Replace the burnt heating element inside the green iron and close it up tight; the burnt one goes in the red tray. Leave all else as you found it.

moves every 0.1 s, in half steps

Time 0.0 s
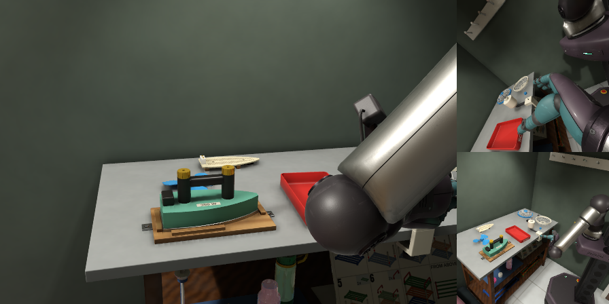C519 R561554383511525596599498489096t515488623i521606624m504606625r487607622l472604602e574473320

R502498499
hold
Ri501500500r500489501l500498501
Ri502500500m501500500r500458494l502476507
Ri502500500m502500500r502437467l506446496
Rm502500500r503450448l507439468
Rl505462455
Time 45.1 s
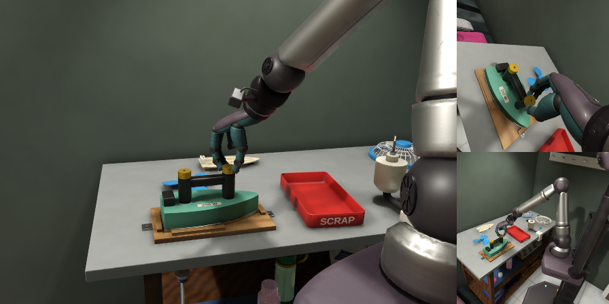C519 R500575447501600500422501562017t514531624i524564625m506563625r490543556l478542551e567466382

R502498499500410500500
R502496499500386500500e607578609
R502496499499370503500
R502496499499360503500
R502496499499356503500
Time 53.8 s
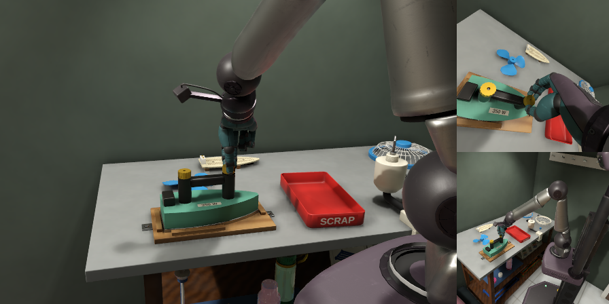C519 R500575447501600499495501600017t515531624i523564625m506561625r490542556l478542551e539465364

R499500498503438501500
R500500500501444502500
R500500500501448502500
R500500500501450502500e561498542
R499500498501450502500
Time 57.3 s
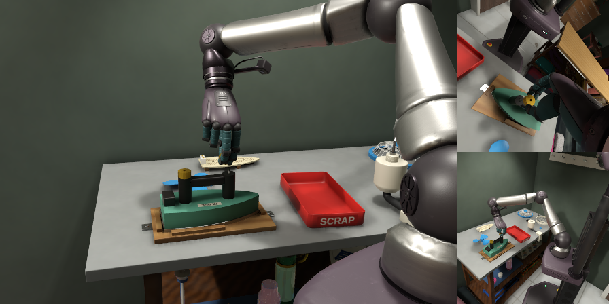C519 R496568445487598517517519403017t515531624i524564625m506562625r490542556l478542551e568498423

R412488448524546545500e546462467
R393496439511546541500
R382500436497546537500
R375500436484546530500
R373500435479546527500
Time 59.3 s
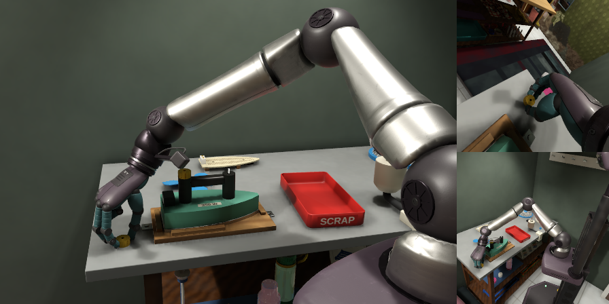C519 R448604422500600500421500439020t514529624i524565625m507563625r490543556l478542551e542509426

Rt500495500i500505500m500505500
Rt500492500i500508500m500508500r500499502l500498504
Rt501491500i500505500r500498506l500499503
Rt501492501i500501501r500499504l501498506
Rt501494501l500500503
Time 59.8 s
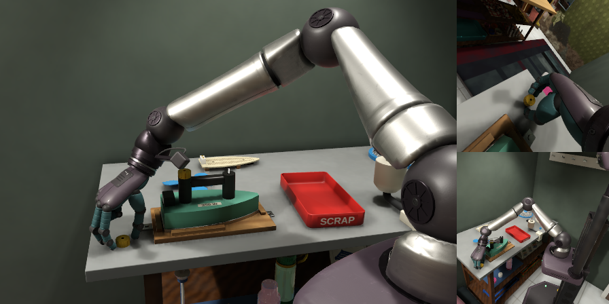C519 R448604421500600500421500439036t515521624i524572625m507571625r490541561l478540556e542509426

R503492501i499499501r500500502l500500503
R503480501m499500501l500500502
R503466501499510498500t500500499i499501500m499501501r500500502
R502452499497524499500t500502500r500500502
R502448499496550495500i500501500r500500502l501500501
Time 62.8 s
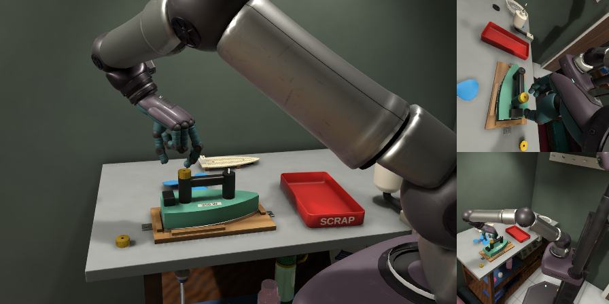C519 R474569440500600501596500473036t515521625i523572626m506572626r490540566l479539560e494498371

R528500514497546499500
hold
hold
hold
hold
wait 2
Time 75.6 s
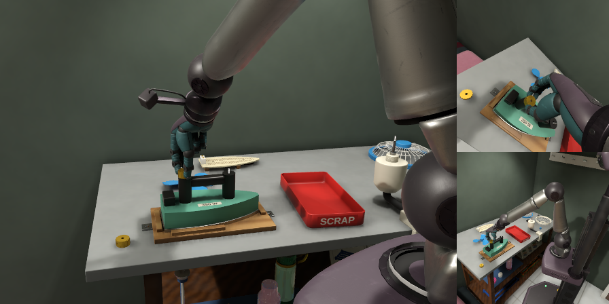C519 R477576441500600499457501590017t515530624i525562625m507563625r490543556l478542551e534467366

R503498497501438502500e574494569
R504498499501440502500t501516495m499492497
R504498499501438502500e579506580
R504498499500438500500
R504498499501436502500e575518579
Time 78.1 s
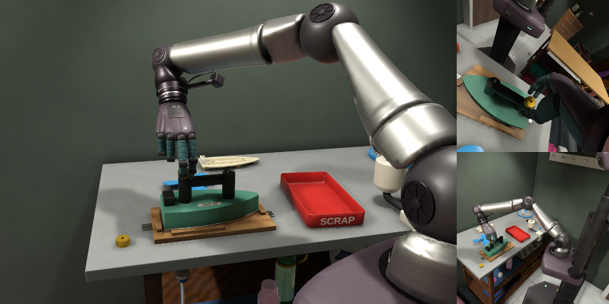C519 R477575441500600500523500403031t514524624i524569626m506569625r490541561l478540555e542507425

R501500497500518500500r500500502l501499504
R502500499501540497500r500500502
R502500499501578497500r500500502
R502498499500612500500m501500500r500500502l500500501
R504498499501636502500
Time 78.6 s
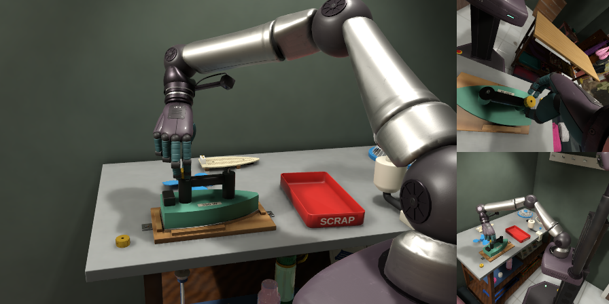C519 R477576441501600501488501401030t515524624i524569626m506569625r490541564l479539559e549503425

R504496499501646502500r500499501
R502496499501648502500r500499501
R502498499499650503500
R502498499499650503500
R504498499501648502500
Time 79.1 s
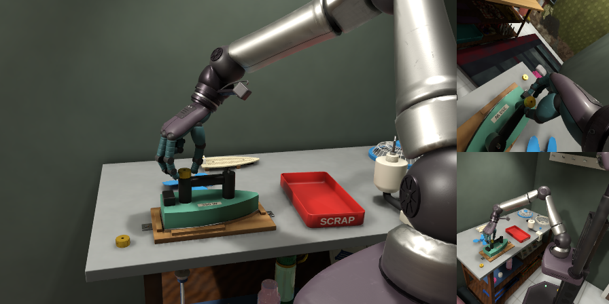C519 R476576441501600500409501459030t515524624i524569626m507569625r490540566l478539560e565485412

R504500499502644499500
R504500501502636499500
R503498501503614501500
R503494501503590503500
R503494501503572503500e433468414
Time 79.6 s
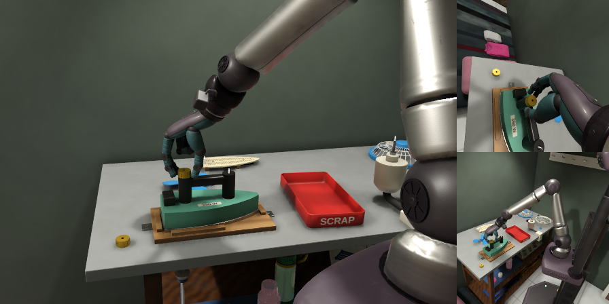C519 R477576441501600499411502545030t515524624i524569626m507569625r490540566l478539560e555469388

R502494499503564501500
R501496497503562501500e427486420
R499496498503560501500
R501496497502560499500e426498423
R502496499502560499500
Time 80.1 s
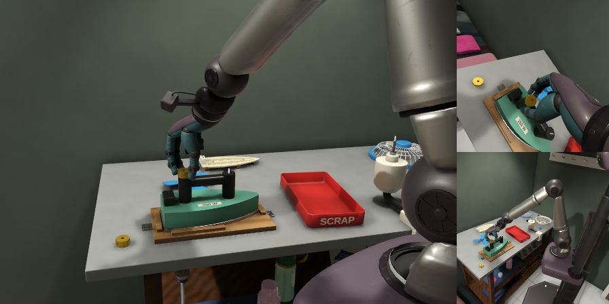C519 R477576441500600499438501578030t515524624i524569626m507569625r490540566l478539560e541466372

R503496501502560499500e431508434
R503496501500564500500
R501496502500578500500
R502496499502594499500
R500496500504612499500e404544442
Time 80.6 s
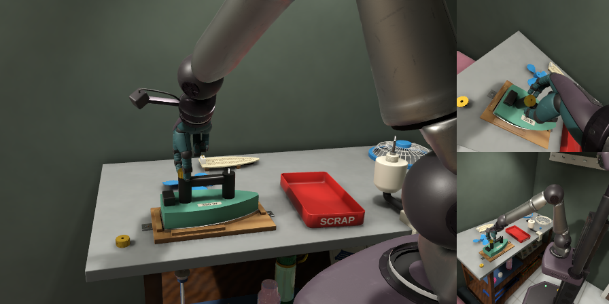C519 R477576441501600498483502599030t515524624i524569626m507569625r490540566l478539560e525469359

R502496499504628499500
R502496499502640499500
R502498499502646499500
R501500496500648500500
R501502496500648500500
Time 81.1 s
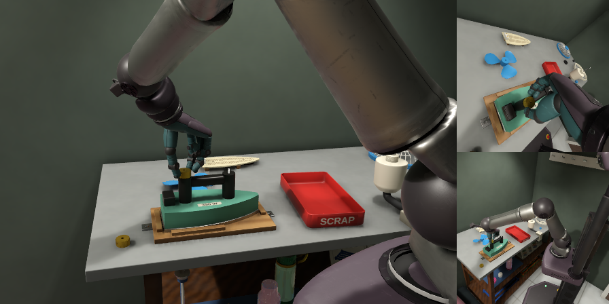C519 R477575442500600501570499571030t515524624i524569626m507569625r490540566l478539560e505483355

R501504496498650501500
R501504496498650501500
R501504496496630501500t500505500i499494500m500495500
R503502497496596501500
R503500497496558501500t500505500i500494500m500495500
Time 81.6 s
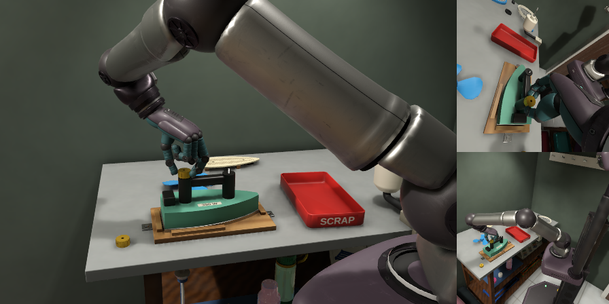C519 R477575441501600502599500484023t515528624i524565626m507565625r490540566l478539560e493499370

R504500499t500505500i500494500m500495500
Rt501500500i500499500m500495500
Rm500498500
Rt501508498i499495499m499498499
Rt501515496i499492498m499496498r500500497l501500497
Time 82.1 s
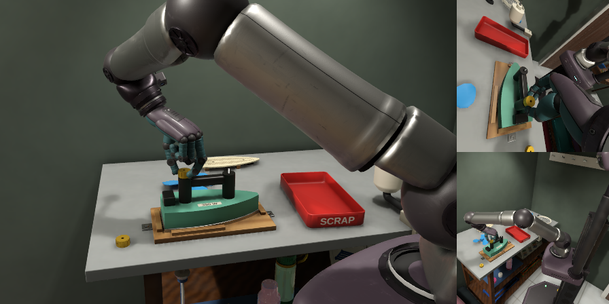C519 R477575441500600500596500472019t515528625i524563626m506562625r490540566l478539559e493500373

Rt501515496
Ri499492498m500495498r500500497
R504500499500492500500t502514496i499492497r500500497l501501497
R504500499500478500500
R504500499500450500500t502515496m500495498r500500497
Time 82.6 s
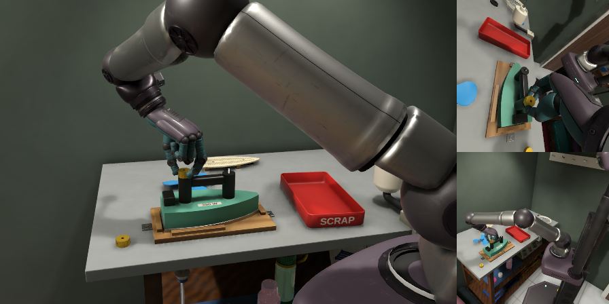C519 R477575441500600500598500479017t514529624i524562626m506561625r490540561l479540555e493500372

R504500501499412503500i498492498r500500497l500500498
R504500501500380500500i498491498m500495498l500500498
R504500501500360500500t502517495i498490497m500494497r500501498l500500498
R502500499502354499500t502518495l500501498
R502500499500352500500t502519495r499501499
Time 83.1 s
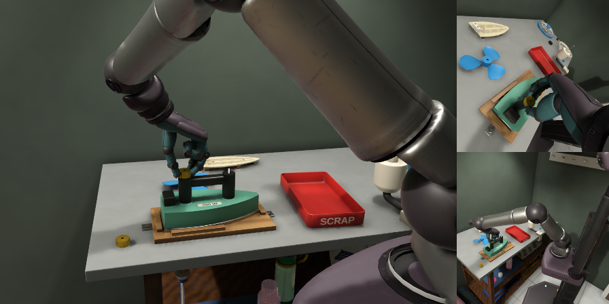C519 R477576441500600500580501560017t514529624i523561626m507561624r490541558l479540552e500487358

R502500499500352500500r499501499
R501500497500352500500l500501499
R501500497503358501500t502519494r500501499
R501500497503372501500
R501500497501384502500
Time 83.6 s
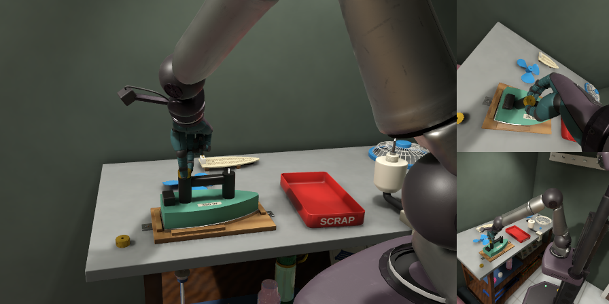C519 R477576441501600499494501600017t515530624i524563626m507561624r490542556l478542551e521471356

R501500497501402502500
R502500499501418502500
R502500499501432502500e573484565
R502500499501438502500
R502500499501440502500e573496572
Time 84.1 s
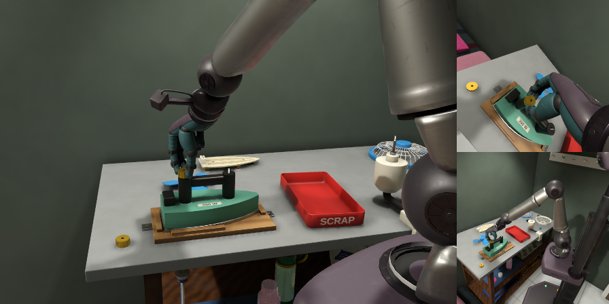C519 R477576441501600500442501581017t514531624i524563626m507562625r490542556l478542551e538466369

R504500499499440503500
R504500499499440503500e579510580
R502500499498438501500
R502500499498438501500t502516495i498488496m499492497r500501499e570522577
R501500497496432501500
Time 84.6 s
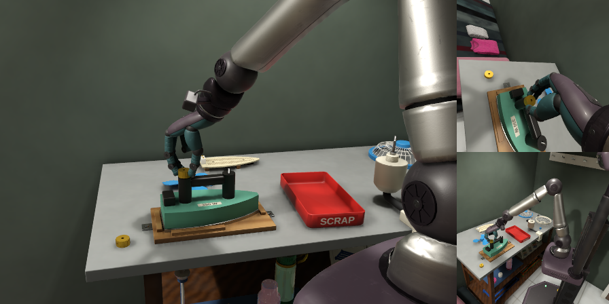C519 R477576441501600501413501549017t514531624i524563626m506562625r490542556l478542551e553467384

R501500497496408501500e580550607
R502498499497384503500e577570625
R502498499495364504500
R504498499495356504500
R504498499495352504500
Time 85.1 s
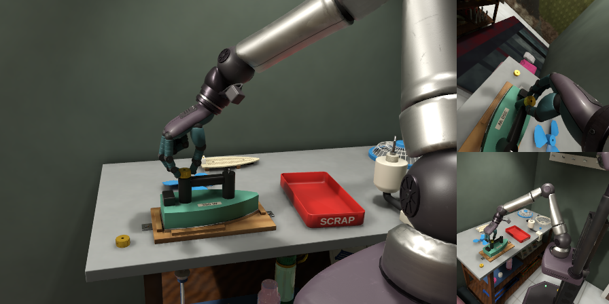C519 R477576441501600501406501467017t513530624i523562625m506561624r490543556l478542550e565480407

R504498499496352501500
R504498499496352501500
R504498499498352501500
R504498499497352499500t504518495m500494498
R504498499497362499500t503513497i499492498m500496499
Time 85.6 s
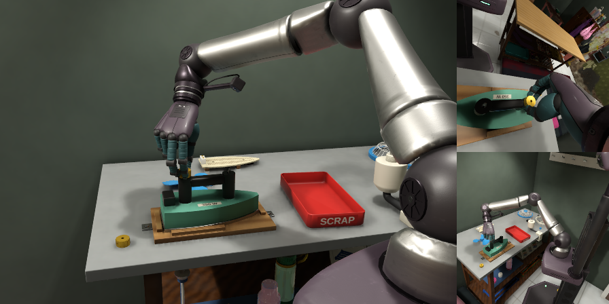C519 R476575441499600501471501404017t514530624i523562625m506561625r490543556l478542550e554500424

R504498499497392499500t500504499i500498499m500499499
R504498499497428499500t499499500i500501500m500502500
R504498501499462498500t499497500i500503500m500504500
Rt500495500i500506500m500506500r500500501
Ri500506500m500506501r500499502l500499501
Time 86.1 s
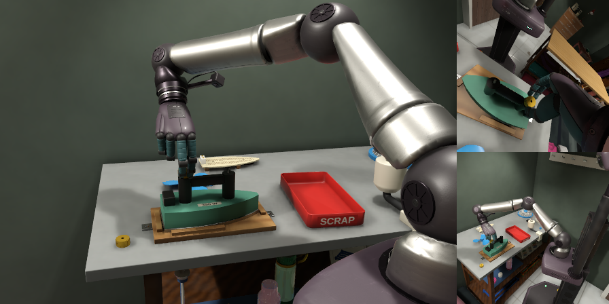C519 R477575441500600500523500403027t514525625i523567626m506566625r490543556l478542551e542507425

Rt501498500i500504500r500498506l500498505
R501500497r500499504l500499504
Rr500499507l501499506
hold
R502498499500510500500r500499504l501499504
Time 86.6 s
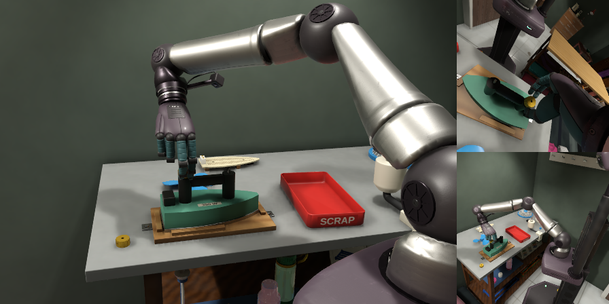C519 R477575441500600500523500403030t515524625i523569626m506569626r490540565l479539558e542507425

R501498497500524500500l500500502
R504500499500556500500r500500501
R504500499500592500500
R504498499500624500500
R502496499500640500500
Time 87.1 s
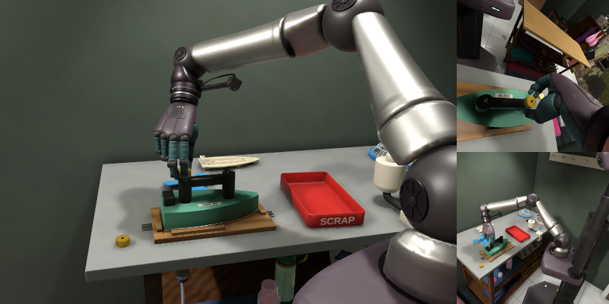C519 R477576441501600500470501404030t515524625i523570626m506569626r490540566l479539559e551502424

R502496499500646500500
R502496499499648503500
R502498499501650502500
R504498499501650502500
R504500499501648502500
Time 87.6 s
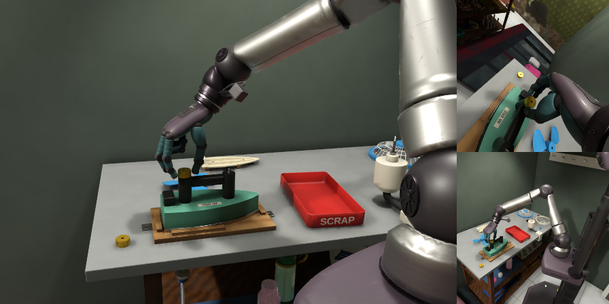C519 R476575441501600500403501477030t515524625i523570626m506569626r490540566l479539559e566483410

R504500501501644502500
R504500501503628501500
R503496501503604501500
R502494499503582501500
R502494499503568501500e430472415
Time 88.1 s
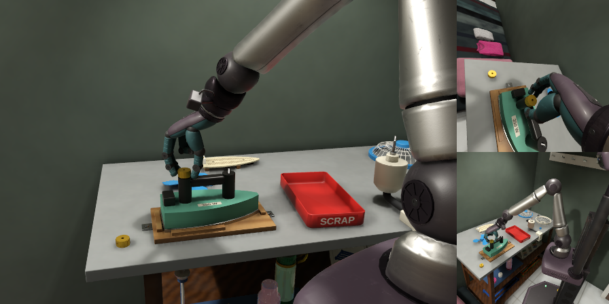C519 R477576441501600499415501553030t515524625i523570626m506569626r490540566l479539559e554468386

R502494499503562501500
R500496500503560501500e428488422
R500496500502560499500
R500496500502560499500e424500425
R502496499502560499500
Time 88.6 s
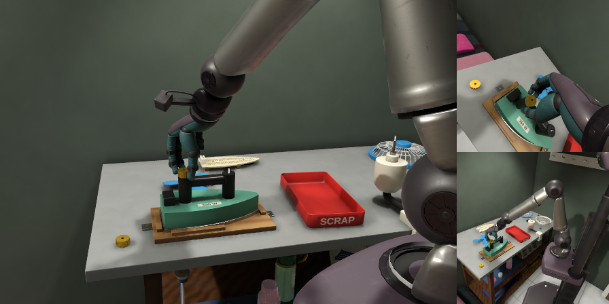C519 R477576441500600499444501583030t515524625i523570626m506569626r490540566l479539559e539466371

R502496499502560499500e437510438
R502496499500568500500
R503496501500584500500
R503496501502602499500
R500496500504620499500e398550448
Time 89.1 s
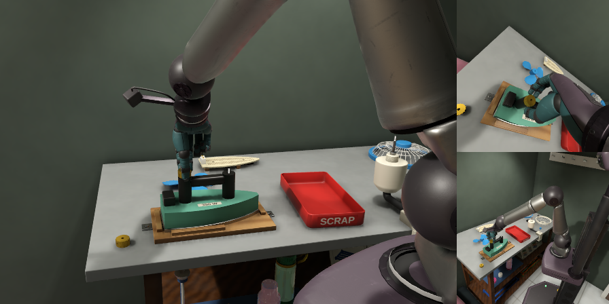C519 R477576441500600499497501600030t515524625i523570626m506569626r490540566l479539559e524470358

R500496500504634499500
R501498497502642499500
R501500497500648500500
R501502496500648500500
R501502496500648500500
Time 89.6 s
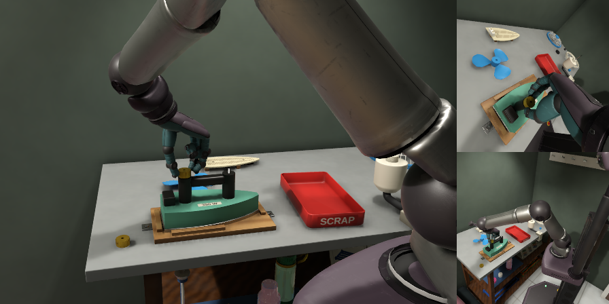C519 R477575442500600501583500556030t515524625i523570626m506569626r490540566l479539559e503484356

R501504496498648501500
R503502495496644501500t500506500i500495500m500495500
R503504497496616501500i500494500
R503502497496582501500t500506500i500494500m500494500
R504502499496546501500t501500500i500494500m500494500
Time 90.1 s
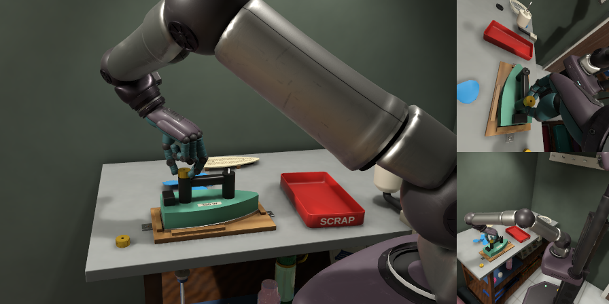C519 R477575441501600501597500477021t514528625i524564626m506563626r490540566l479539559e493499371

Ri500494500m500494500
Rt501506499i500498499m500498499
Rt501514496i499497498m500497497r500500498l500500498
Rt502520494i499494497m500494496r500500497
Rt502520494i499492497m500492496l501500497
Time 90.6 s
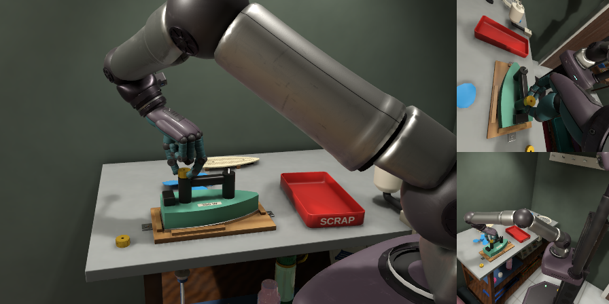C519 R477575441500600500596500472017t515530624i524562625m506562625r490540564l478539558e493500373

R504498499500494500500t501518495r500500497
R504498499498480501500r500500497l501501498
R502498499500452500500r500500497l501501498
R502498499500414500500r500500497l500500498
R504498499500384500500l500500498
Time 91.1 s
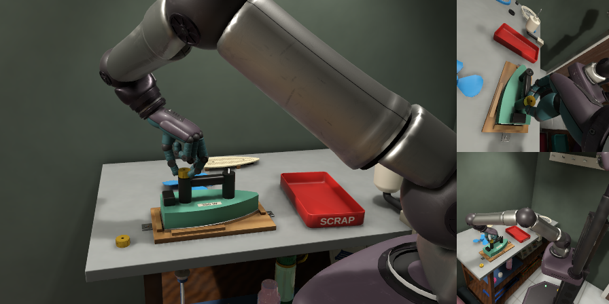C519 R477575441500600500600500502017t515530624i524562625m506562625r491540560l479540554e494497369

R504498499500364500500r500501497l500500498
R502498499500358500500
R502498499500354500500l500501498
R502498499500354500500r499501499
R502498499501354502500
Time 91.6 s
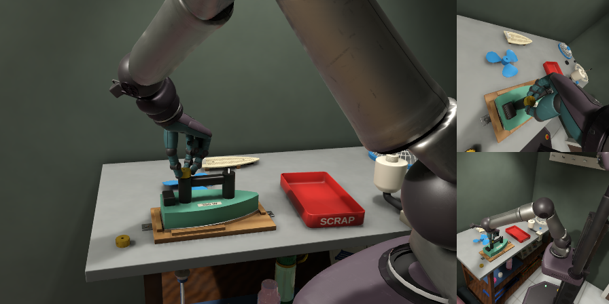C519 R477575441500600499553501585017t515530624i524562625m506562625r490541557l478541551e507481355

R501498497501358502500
R501498497503368501500r500501499l500501499
R503498497503378501500
R503498497501396502500
R503498497501416502500
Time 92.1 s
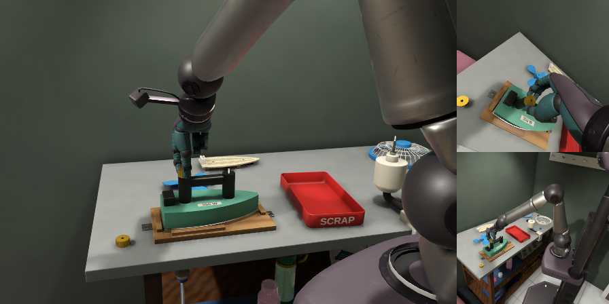C519 R477576441501600499468501595017t515531624i525562625m506563625r490542556l478542551e528468361

R502498499501430502500
R502498499501438502500e570490564
R502498499499440503500
R502498499499440503500e575500573
R502498499499440503500
